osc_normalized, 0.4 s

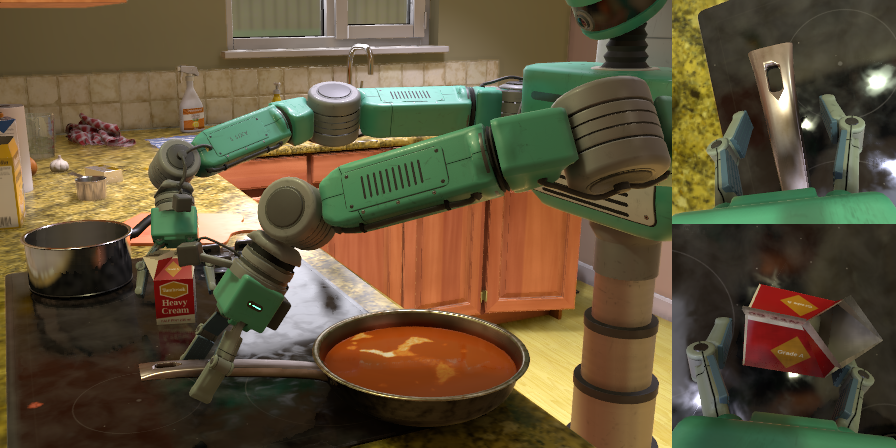R 732 -190 40, 15 58 -80, 97 -26 0, 94. L 778 156 62, 57 -4 -82, -7 -100 0, 70. Base. Camera 939 950 455, -37 -89 -26, -92 39 -1

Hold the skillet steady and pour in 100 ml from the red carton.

[0.001, 0.001, -0.005, 0.002, 0.003, 0.002, 0.07, -0.001, -0.004, 0.001, 0.000, 0.000, 0.000, 0.49, 0.000, 0.000, 0.000]
